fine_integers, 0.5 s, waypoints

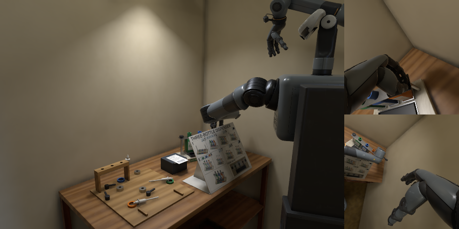R 385 117 691, -6 -39 -92, 89 39 -23, 96, tips 17 -13 122, 29 106 123, 6 107 125, -18 107 121. L 654 438 166, -1 2 -100, -65 -76 -1, 19, tips 16 -28 123, 25 -64 124, 6 -63 124, -13 -41 60. Base. Camera -967 268 653, 93 29 -23, 29 -96 -1
38478,11651,69108,15547,24860,-5608,9600,1684,-1275,12192,2906,10602,12347,560,10705,12460,-1797,10684,12107,65381,43814,16589,-29322,10921,171,1947,1598,-2751,12337,2508,-6415,12426,560,-6281,12427,-1329,-4066,5965,0,0,0

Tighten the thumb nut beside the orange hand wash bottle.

38699,11679,69052,15547,24860,-5629,9600,1682,-1267,12195,2905,10594,12351,560,10697,12462,-1797,10676,12109,65516,43958,16535,-25537,18033,91,451,2139,-6437,10732,2410,-4653,11762,560,-4696,11662,-1329,-4166,5765,6,0,3
